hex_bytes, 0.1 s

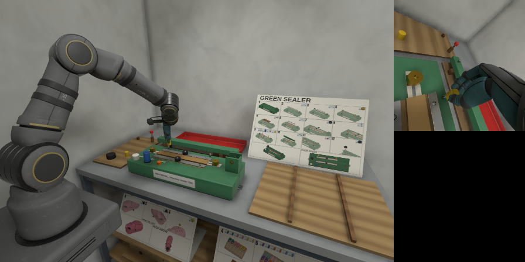R -136 331 807, -1 100 5, -20 -5 98, 10, tips 13 28 104, 20 49 105, 5 51 105. Base. Camera 437, -1 34 94, 100 3 0

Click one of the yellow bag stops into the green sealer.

81380180D800800800FFF800800800800800800800800800800800800
